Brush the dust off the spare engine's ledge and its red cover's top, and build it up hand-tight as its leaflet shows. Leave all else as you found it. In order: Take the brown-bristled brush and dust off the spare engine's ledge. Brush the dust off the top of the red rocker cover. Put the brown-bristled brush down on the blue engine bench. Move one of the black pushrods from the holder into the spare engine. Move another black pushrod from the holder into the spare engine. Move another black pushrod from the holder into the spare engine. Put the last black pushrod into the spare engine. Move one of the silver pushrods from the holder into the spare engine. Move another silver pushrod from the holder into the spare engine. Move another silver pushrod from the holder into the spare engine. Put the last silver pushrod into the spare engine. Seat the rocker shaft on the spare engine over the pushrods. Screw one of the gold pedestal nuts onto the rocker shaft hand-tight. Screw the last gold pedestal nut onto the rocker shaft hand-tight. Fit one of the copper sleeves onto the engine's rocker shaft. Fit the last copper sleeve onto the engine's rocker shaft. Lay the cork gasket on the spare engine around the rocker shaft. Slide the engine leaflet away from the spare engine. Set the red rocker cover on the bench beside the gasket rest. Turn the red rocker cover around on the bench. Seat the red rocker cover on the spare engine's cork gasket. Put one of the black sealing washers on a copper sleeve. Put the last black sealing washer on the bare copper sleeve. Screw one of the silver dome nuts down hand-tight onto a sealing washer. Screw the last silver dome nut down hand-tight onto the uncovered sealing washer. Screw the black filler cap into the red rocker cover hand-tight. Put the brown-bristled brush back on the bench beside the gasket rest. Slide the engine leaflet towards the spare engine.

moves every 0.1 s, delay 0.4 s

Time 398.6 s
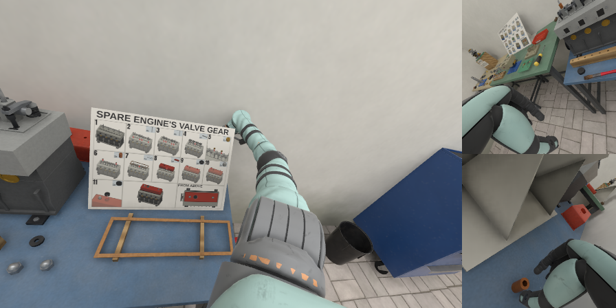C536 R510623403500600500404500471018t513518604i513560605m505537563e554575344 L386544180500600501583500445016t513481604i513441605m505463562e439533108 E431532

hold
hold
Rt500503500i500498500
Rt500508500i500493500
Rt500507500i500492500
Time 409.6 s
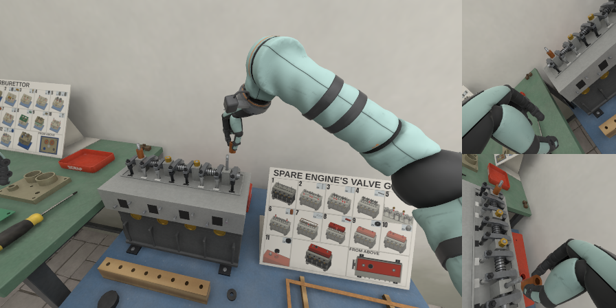C530 R502547341501600499451501587004t513528604i513551605m506538553e576535295 L407548298501600500493500400016t513481604i513441605m505463562e371536217 E492514

hold
hold
R502498499
R503498499
hold
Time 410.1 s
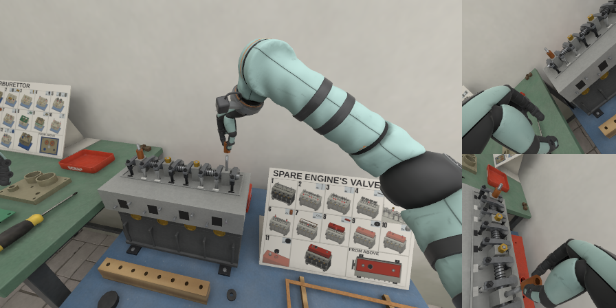C530 R500547342500600500451500587004t513528604i513551605m506538553e573537296 L407548298501600500493501400016t513481604i513441605m505463562e371536217 E492514

hold
hold
R501503498
R501508498
R501508499501500500500
R501506499
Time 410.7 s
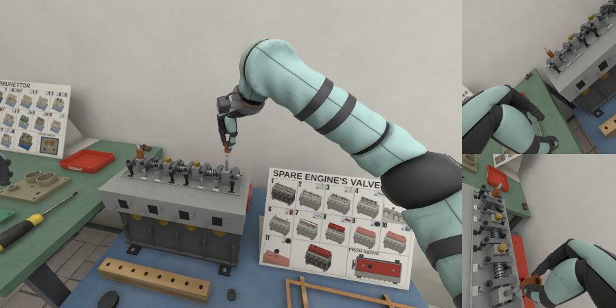C530 R500547342500600500451500587004t513528604i513551605m506538553e573537296 L407548298501600500493501400016t513481604i513441605m505463562e371536217 E492514

hold
hold
hold
E492506
E469520
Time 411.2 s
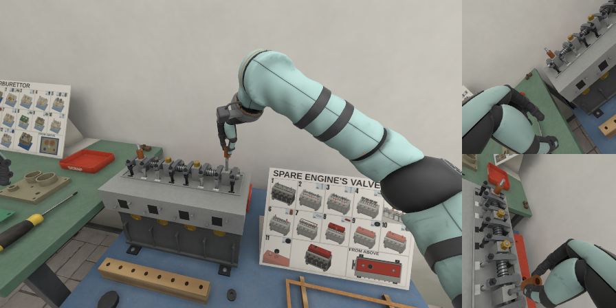C530 R500551342500600500451500587004t513528604i513551605m506538553e574539296 L407548298501600500493500400016t513481604i513441605m505463562e371536217 E492514

E436541
E404561
E382575
E374580
E383575
